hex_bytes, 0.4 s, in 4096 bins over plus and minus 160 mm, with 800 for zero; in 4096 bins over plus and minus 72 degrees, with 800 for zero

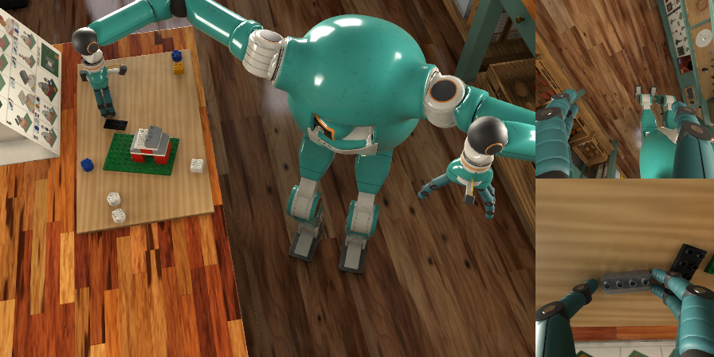R -496 1331 1182, 1 100 -1, 23 -2 -97, 73, tips 0 -46 146, 12 44 147, -12 44 147. L 401 1125 696, 0 100 -1, -96 0 29, 126, tips 0 75 145, 12 -74 147, -12 -74 147. Base. Camera 2158, -1 83 56, 100 1 0

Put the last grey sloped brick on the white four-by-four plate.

80080080080080080096C8008A97EE80077A7F480077F7F4800800800800800800000800800800800800800800800800800800800
